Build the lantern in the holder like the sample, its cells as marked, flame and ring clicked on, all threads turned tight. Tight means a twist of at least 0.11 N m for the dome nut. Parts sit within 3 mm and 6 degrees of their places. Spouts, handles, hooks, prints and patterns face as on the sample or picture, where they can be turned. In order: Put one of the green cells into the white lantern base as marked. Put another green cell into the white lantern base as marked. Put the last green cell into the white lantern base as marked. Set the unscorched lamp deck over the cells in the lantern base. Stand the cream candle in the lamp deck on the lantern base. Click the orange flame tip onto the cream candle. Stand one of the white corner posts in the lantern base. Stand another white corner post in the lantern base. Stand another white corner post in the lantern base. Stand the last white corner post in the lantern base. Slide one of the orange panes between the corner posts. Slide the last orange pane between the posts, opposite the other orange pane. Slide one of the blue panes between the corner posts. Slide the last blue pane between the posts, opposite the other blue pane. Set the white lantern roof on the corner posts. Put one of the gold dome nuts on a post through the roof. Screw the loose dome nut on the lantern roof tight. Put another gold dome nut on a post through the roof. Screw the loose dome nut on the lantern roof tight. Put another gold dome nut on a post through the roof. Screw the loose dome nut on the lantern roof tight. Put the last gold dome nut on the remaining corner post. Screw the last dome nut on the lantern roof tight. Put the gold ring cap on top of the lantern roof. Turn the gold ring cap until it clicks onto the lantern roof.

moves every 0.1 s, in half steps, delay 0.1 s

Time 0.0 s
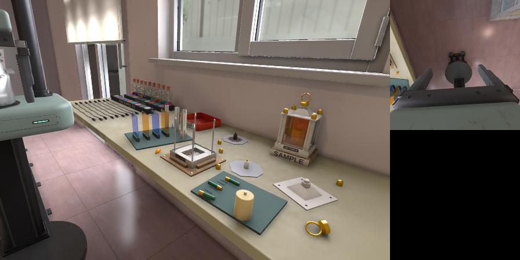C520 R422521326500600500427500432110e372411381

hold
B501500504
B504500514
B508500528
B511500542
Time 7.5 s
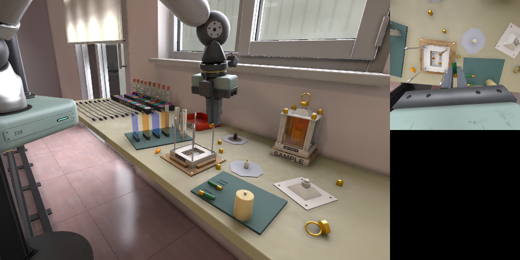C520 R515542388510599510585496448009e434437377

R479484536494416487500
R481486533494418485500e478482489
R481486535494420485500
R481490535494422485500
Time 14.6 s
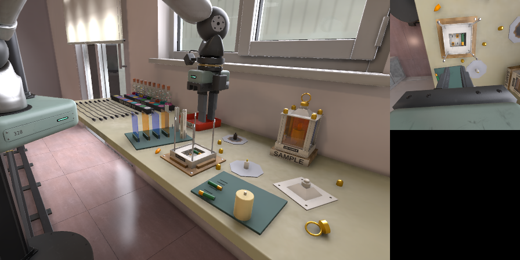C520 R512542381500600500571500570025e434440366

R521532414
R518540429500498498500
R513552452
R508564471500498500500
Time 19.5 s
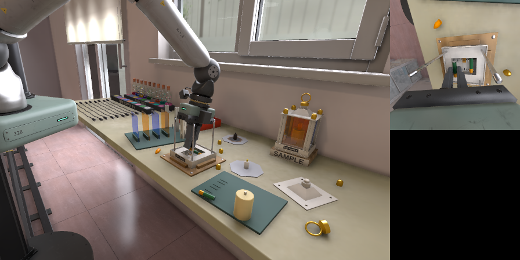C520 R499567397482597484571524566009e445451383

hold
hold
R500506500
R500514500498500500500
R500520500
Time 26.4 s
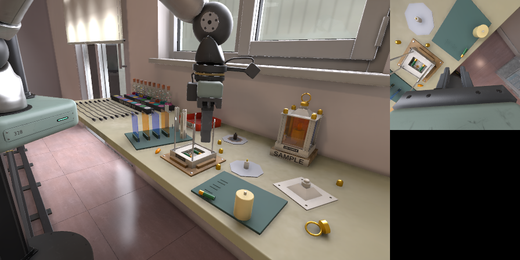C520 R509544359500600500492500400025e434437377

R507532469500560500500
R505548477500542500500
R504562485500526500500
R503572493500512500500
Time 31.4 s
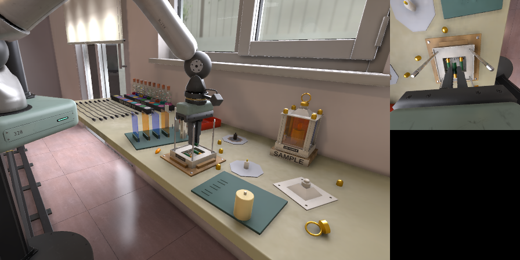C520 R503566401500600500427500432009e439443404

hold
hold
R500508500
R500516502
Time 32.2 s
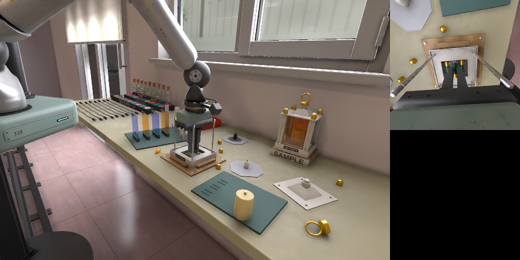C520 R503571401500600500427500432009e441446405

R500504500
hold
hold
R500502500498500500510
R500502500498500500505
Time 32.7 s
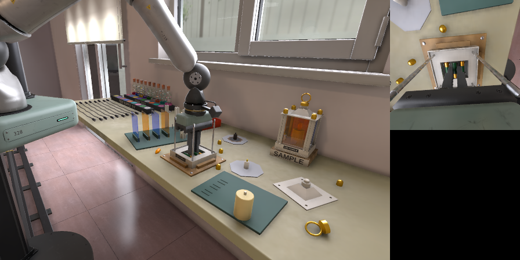C520 R503572401500600500427500432010e441447405

R500502500500500500500
hold
R500498500
R500492500
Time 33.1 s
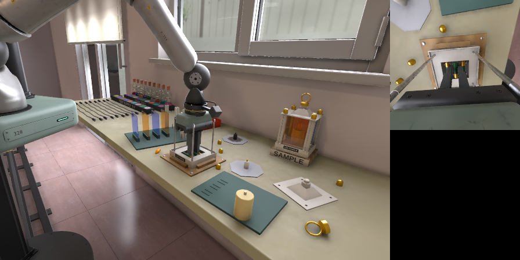C520 R503572401500600500427500432014e441447405

R500488500
R500486500
R500490500
hold
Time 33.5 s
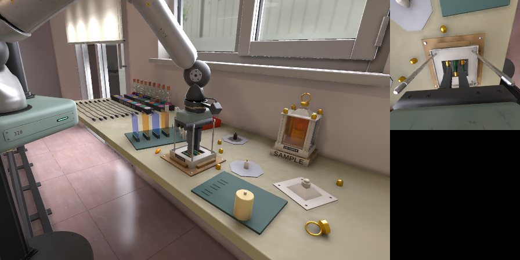C520 R503570401500600500427500432014e441446405

hold
R500500500500500500487
hold
hold
hold
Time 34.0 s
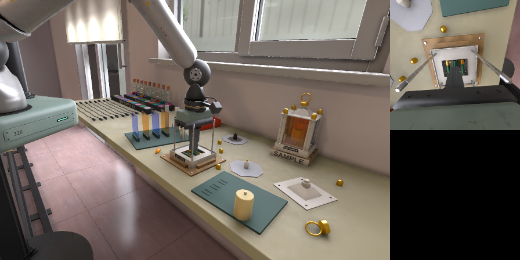C520 R503570401500600500427500432000e440445405

hold
R500506500
R500512500
R500514500
R500514500
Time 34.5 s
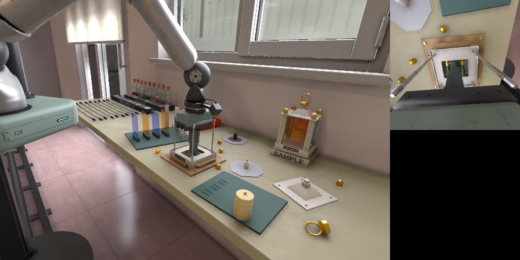C520 R503571401500600500427500432000e441446405

R500518500
R500520500
R500520498
R498520498
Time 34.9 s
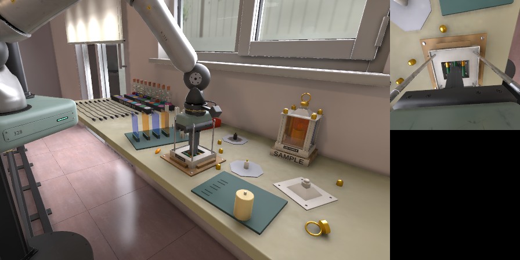C520 R503572401500600500427500432000e442447405

R498522500
R498524500
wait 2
R498510498
R498488498
R498452500
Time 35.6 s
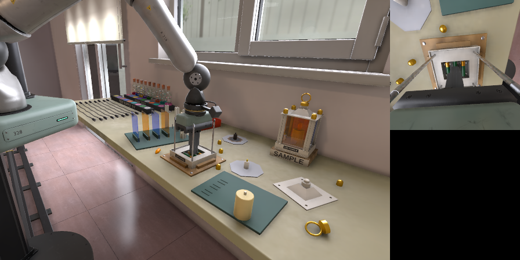C520 R503572401500600500427500432000e442447405

R500414502
R500400500
R502400498
R508408499
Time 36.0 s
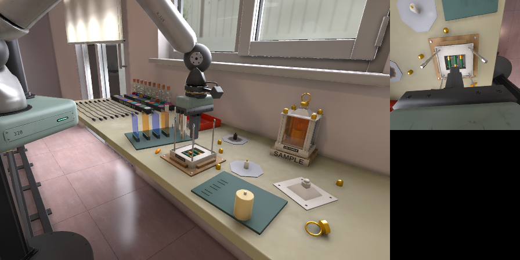C520 R502557401500600500427500432000e435438405

R516420496500500500530
R537448488
R560478483
R582504478
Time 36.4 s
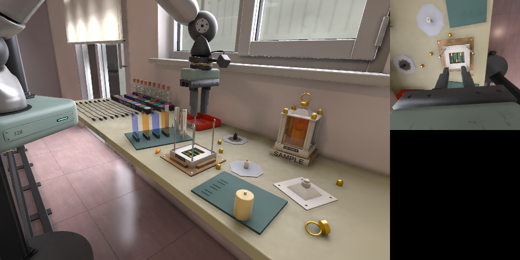C520 R507540400501600500427500432030e430433403

R591516472
R595522470
R593526472
R583532475
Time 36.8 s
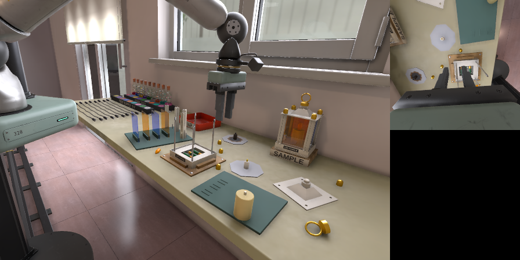C520 R528542393500600500427500432030e446453398

R570540479
R548552485
R531562491
R516570498
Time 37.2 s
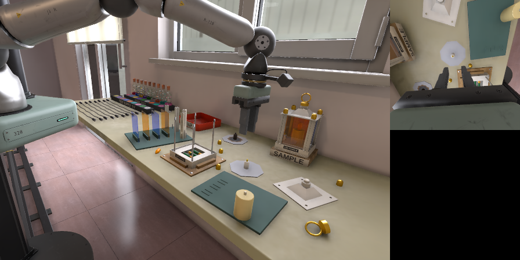C520 R541551389500600500427500432030e454468395

R504570499
R500552500
R500532500
R500514500
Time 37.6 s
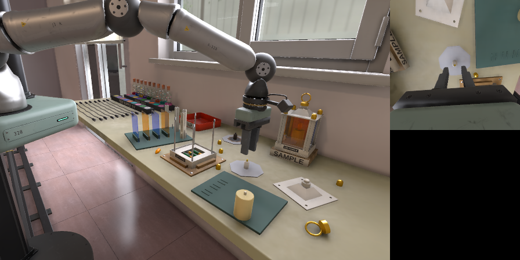C520 R543565389500600500427500432030e457478394

hold
hold
hold
R502514500
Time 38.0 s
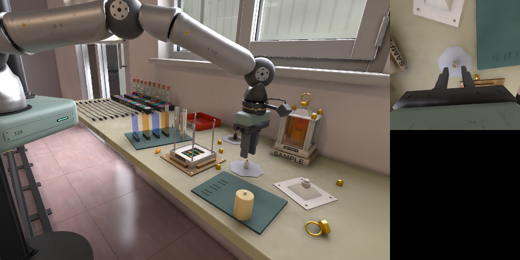C520 R543567389500600500427500432030e457479394

R502530500500502500500
R500538500
R500534500
R500526500
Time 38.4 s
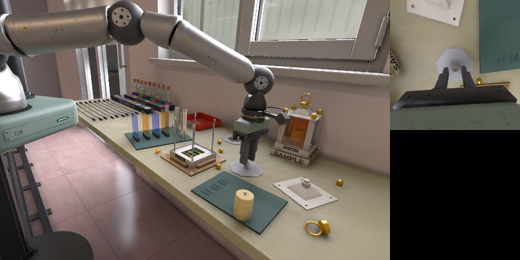C520 R543573389500600500426500432030e458483394

R500516500
R500508500
hold
hold
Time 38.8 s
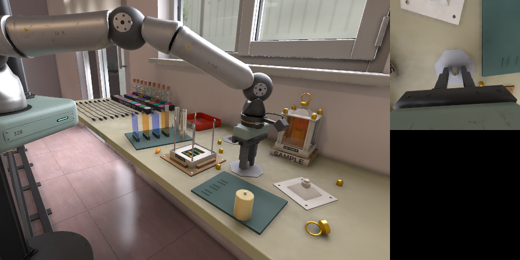C520 R543576389500600500426500432030e458485394

R500500498500500500495
hold
R500500500500500500495
hold
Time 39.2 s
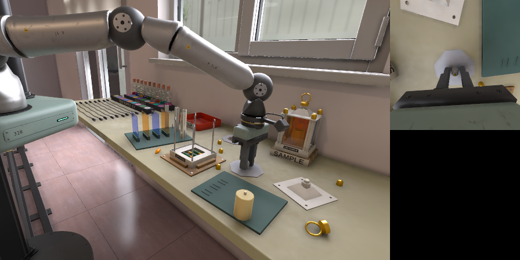C520 R543576389500600500426500432020e458485394

R500500500500500500495
R500500500
R500500500500500500495
hold
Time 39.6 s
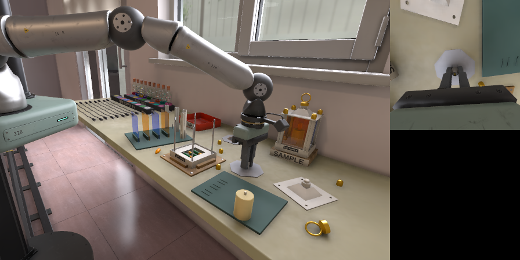C520 R543576389500600500426500432014e458485394

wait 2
R500482500
R500462500
R500432500
R500410500
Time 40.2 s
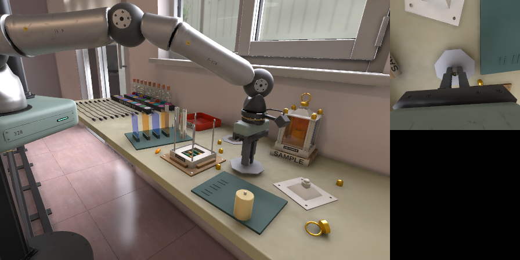C520 R543570389500600500426500432014e457480394

R498398500
R494400503
R479412507
R461426512e467418521
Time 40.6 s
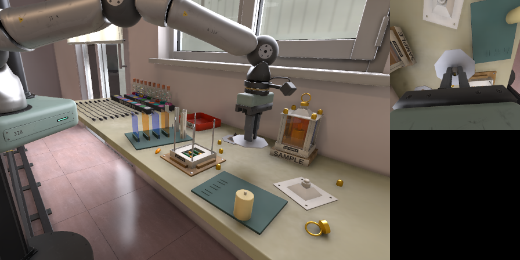C520 R543551389501600500426500432014e454470394

R438442519
R419456524
R407464528
R407468528
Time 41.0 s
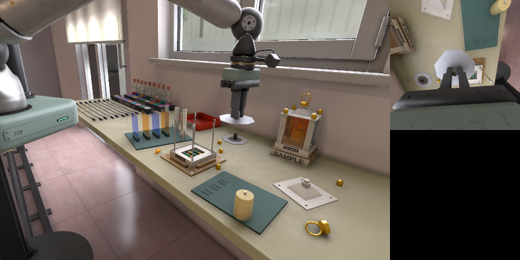C520 R530538393501600500426500432014e444449399

R409474526
R414482523500498502500
R432502520
R452526515
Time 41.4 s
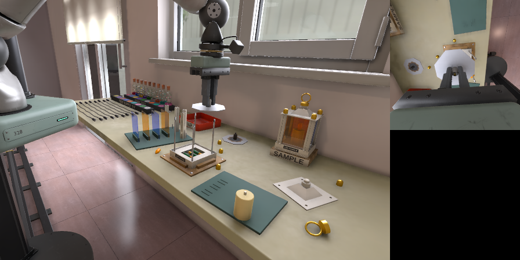C520 R510532399501600500427501432014e429432403

R473552508
R488570504
R498582500
R500584500
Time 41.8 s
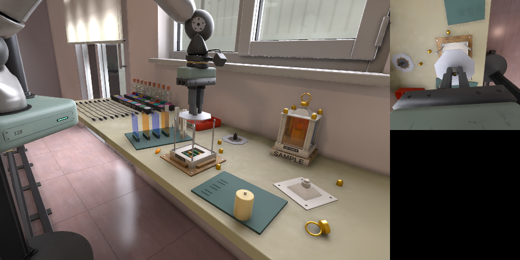C520 R503542401500600500427500432014e428432404

R500580500
R502574500
R502554500
R500532500
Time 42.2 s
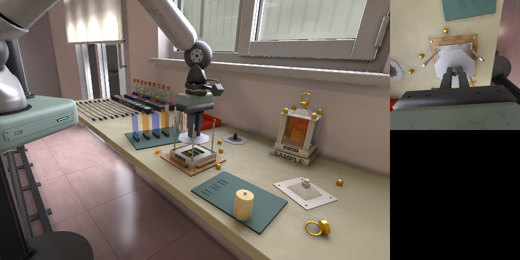C520 R503561401500600500427500432014e437441405

R498514500
hold
hold
hold
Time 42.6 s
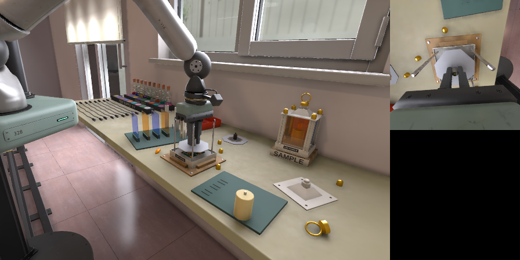C520 R503564401500600500427500432014e438442405

R500504500
R500508500
R502514498
R502520498
R500520498
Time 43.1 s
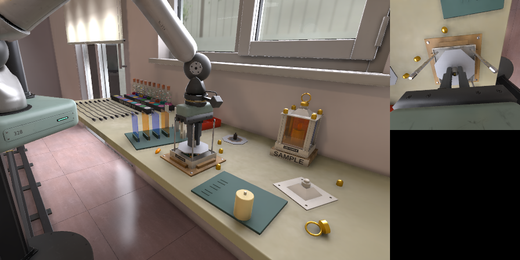C520 R503566401500600500427500432014e439443405

R500516498
R500510500
R500506500
hold
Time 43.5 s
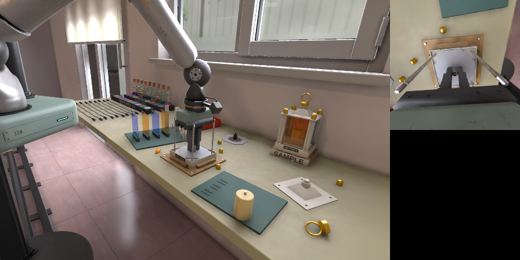C520 R503570400500600500427500432014e440445405

hold
R500502500500500500513
hold
hold
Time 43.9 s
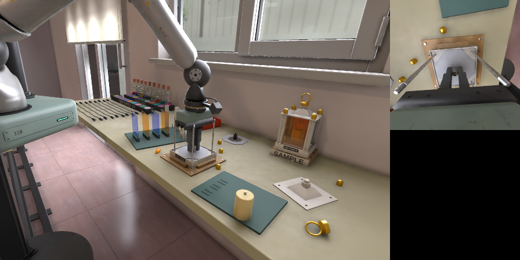C520 R503570400500600500427500432027e440445405

hold
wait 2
R500482500
R500460500
R500430500
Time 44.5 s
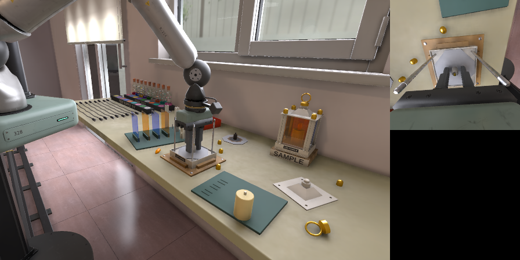C520 R503567400500600500427500432027e439443405

R500408500
R500396500
R501400496
R509422480
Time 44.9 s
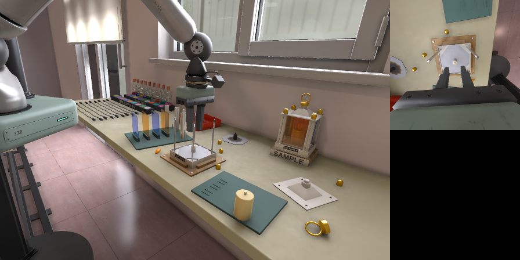C520 R503550400501600500427500432027e432435404

R516450461500500502524
R527488437
R534514418
R539528409
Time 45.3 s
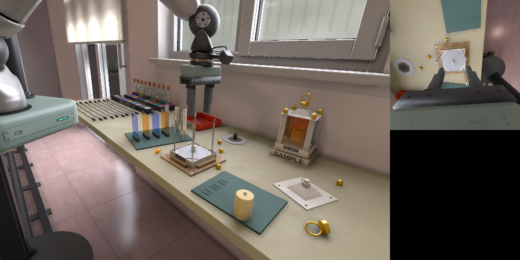C520 R506538392500600500427500432051e430432400

R541532407500500498500
R538532405
R538532405
R540532405
